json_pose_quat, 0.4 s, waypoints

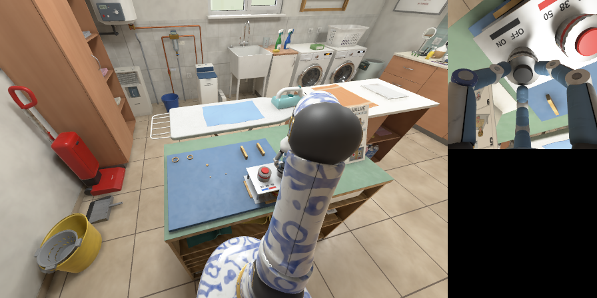R 415 -243 146, -1 1 -100, 86 52 0, 36, tips 0 -26 146, 23 13 147, -22 13 147. Base. Camera 20 130 685, 71 -18 -68, -25 -97 0
{"arm": {"position": [0.415, -0.243, 0.146], "rotation": [0.006, -0.491, -0.871, -0.001], "gripper": 0.036, "thumb": [0.000, -0.026, 0.146], "index": [0.023, 0.013, 0.147], "middle": [-0.022, 0.013, 0.147]}, "base": [0.000, 0.000, 0.000]}

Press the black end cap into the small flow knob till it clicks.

{"arm": {"position": [0.415, -0.242, 0.157], "rotation": [0.001, -0.491, -0.871, 0.000], "gripper": 0.006, "thumb": [0.000, -0.018, 0.144], "index": [0.013, 0.007, 0.143], "middle": [-0.013, 0.008, 0.143]}}
